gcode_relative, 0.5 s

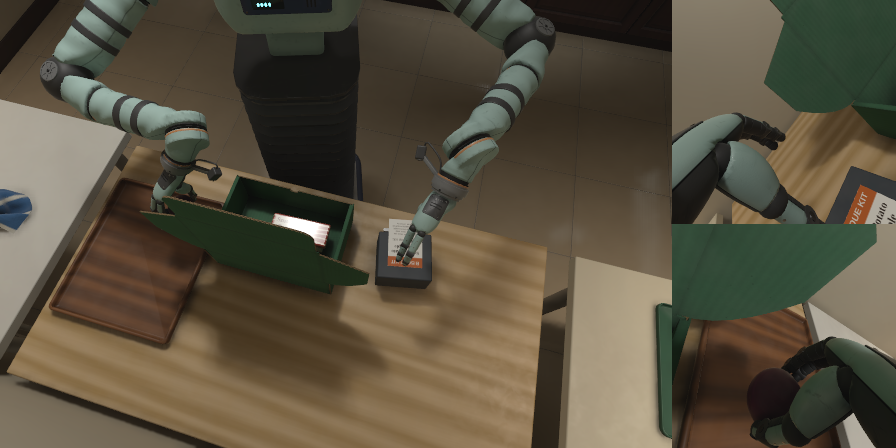R 430 -257 125, -1 0 -100, 59 -81 -1, 48, tips 13 10 104, 17 70 105, 3 70 105. L 555 239 194, 22 -14 -97, -82 51 -26, 81, tips 13 10 103, 20 -89 104, 5 -89 105. Base. Camera 818 98 903, -39 -1 -92, 2 100 -2

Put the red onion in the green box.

T1 G91 G1 X0.0 Y88.9 Z23.6 A-0.3 B0.1 C18.9 S33.5
T2 G91 G1 X0.1 Y0.4 Z-0.1
